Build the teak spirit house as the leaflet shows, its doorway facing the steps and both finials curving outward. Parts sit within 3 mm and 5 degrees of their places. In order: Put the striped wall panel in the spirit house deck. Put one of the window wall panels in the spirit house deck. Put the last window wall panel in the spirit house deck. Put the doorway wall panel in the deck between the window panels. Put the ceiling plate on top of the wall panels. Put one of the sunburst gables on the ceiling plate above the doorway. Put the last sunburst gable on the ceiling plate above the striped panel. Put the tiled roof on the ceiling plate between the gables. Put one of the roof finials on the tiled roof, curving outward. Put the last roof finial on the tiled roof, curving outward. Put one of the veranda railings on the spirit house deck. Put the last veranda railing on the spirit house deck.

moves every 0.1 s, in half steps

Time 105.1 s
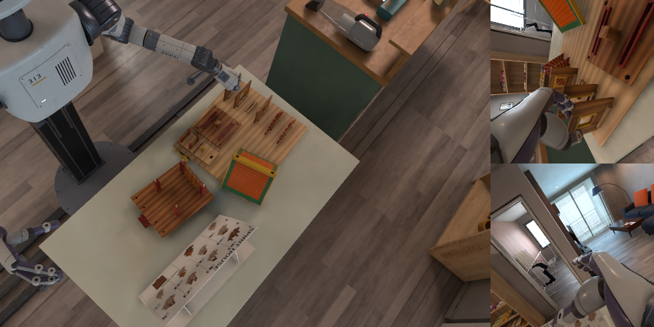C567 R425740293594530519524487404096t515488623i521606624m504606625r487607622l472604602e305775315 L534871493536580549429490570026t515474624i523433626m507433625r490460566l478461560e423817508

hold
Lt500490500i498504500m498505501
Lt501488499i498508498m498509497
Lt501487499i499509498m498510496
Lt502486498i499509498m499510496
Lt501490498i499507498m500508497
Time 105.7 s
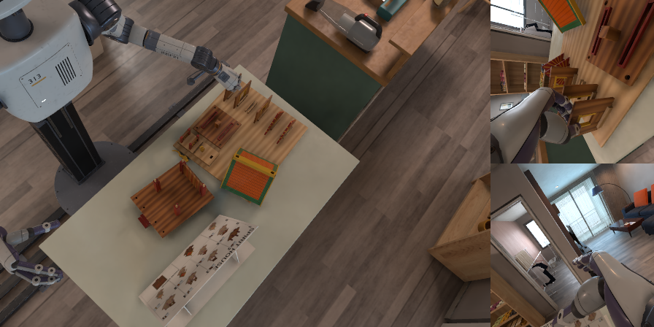C567 R425740293594530519524487404096t515488623i521606624m504606625r487607622l472604602e305775315 L534871493536580549429490570003t516460624i522441624m504443622r490460566l478461560e423817508

Lt502488496i499508498m500508497
Lt502482493i500508497m501509495
Lt502479492m501509495
Lt501478491
Lt501477490
Lt501476489
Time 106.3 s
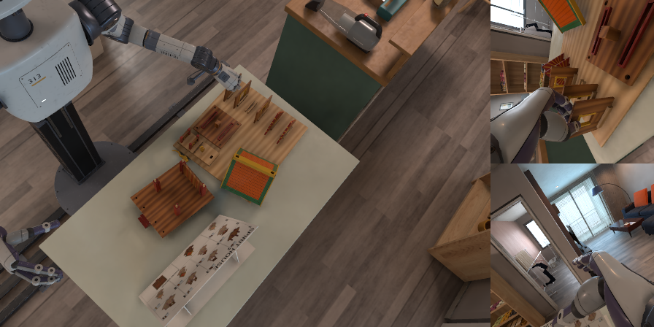C567 R425740293594530519524487404096t515488623i521606624m504606625r487607622l472604602e305775315 L534871493536580549429490570000t517459624i522442624m505445622r490460566l478461560e423817508

hold
hold
L500484500
L500464500
L502436499500500500500
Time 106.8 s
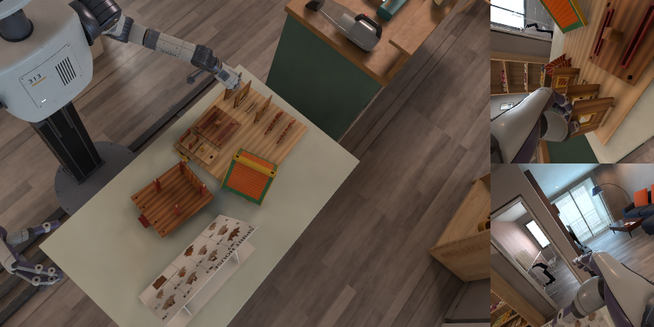C567 R425740293594530519524487404096t515488623i521606624m504606625r487607622l472604602e305775315 L534867493536580549429490570000t517458624i522441624m505444622r490460566l478461560e423816509

L501418496
L491414471500504500500e503494510
L482420443500506500500
L476436417501506502500
L472448404501504502500
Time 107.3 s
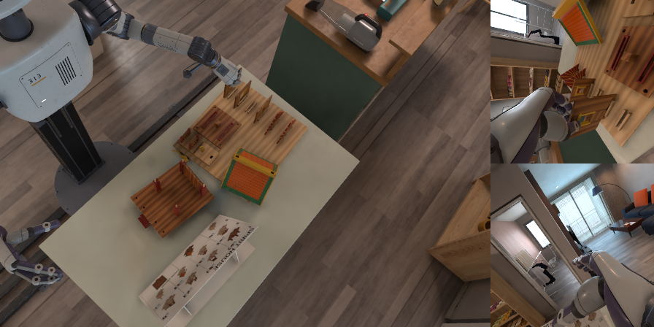C567 R425740293594530519524486404096t515488623i521606624m504606625r487607622l472604602e305775315 L531847482538580547431490572000t517458624i522441624m505444622r490460566l478461560e424815510

L470456398500504500500
L470458398500504500500
L470460398500504500500
L470462398500504500500
L472464398498506501500
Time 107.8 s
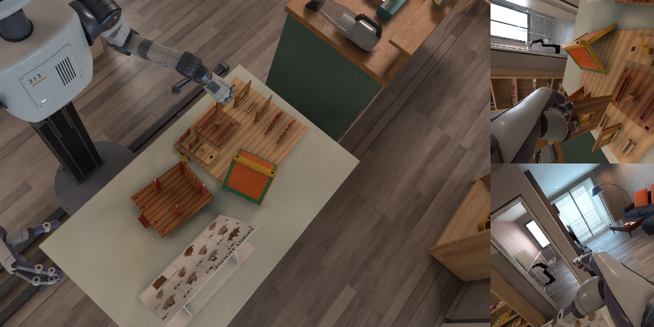C567 R425740293594530519524487404096t515488623i521606624m504606625r487607622l472604602e305775315 L523836455539579546434489574000t517458624i522441624m505444622r490460566l478461560e428822497

L471466396e526524429
L469470396501504502500e524522423
L468474393500506500500e526518425
L468478393500506500500e543508444
L468484393500504500500e546504448
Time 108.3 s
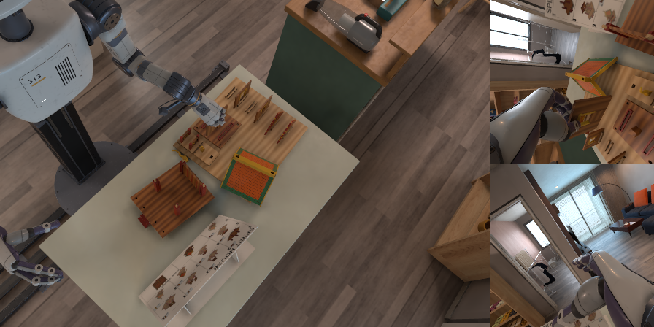C567 R425740293594530519524487404096t515488623i521606624m504606625r487607622l472604602e305775315 L515829427541580544438490578000t517458624i522441624m505444622r490460566l478461560e436827480

L469490395500504500500e551498450
L468494391499506503500e545498442
L468498393499506503500e546494441
L468502391498506501500e548490441
L468506391500504500500e558484444
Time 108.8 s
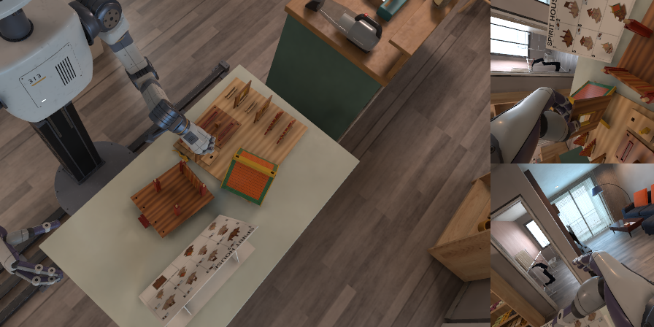C567 R425740293594530519524487404096t515488623i521606624m504606625r487607622l472604602e305775315 L507827399543580542441489580000t517458624i522441624m505445622r490460566l478461560e449826465

L468508391500504500500e549482436
L469508395500506500500e523486426
L467508395e499490418
L469508401498504501500
L473510414498504501500
